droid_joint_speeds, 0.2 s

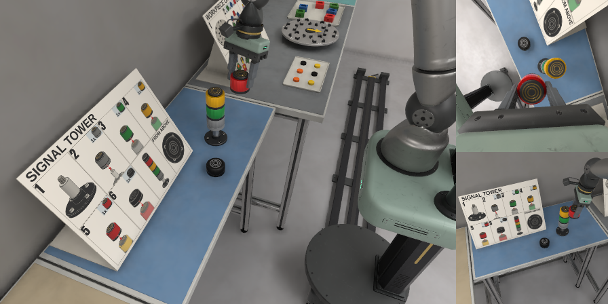R joints 24 18 30 103 1 57 -69, 528 46 235, 6 18 -98, 95 -30 1, 54. Torso joints 489. Camera 282 805 736, 25 -67 -70, -93 -36 1

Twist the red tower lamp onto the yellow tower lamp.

[-0.12, 0.59, 0.17, -0.91, -0.35, 0.61, -0.99, 0.56, 0.000]
